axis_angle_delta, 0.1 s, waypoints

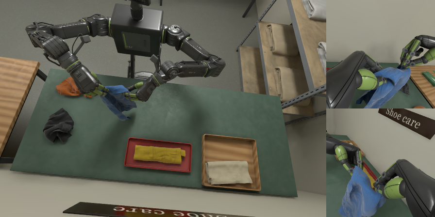R 506 -63 384, 1 39 -92, 79 56 25, 0, tips 15 42 125, 24 47 125, 6 49 126, -10 43 56, -22 42 51. L 487 19 351, -1 -88 -47, -100 5 -8, 0, tips 15 -40 125, 23 -52 126, 6 -50 127, -10 -43 56, -22 -42 51. Base. Camera 780 164 1005, -34 4 -94, -9 99 8

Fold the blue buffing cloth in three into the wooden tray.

right position: -0.8 -0.3 -1.3; rotation: 0.28 0.39 -0.88 7.4; thumb: 0.6 4.0 -2.4; index: -0.6 -1.7 -0.9; middle: -0.3 -2.0 -1.4; ring: 0.0 0.0 0.0; little: 0.1 -0.1 0.1
left position: -0.8 1.5 0.9; rotation: 0.92 -0.29 0.26 5.8; thumb: 0.6 -4.4 -2.5; index: -0.5 2.1 -1.0; middle: -0.3 2.2 -1.5; ring: 0.0 0.0 0.0; little: 0.1 0.1 0.1
base: 0.0 0.0 0.0
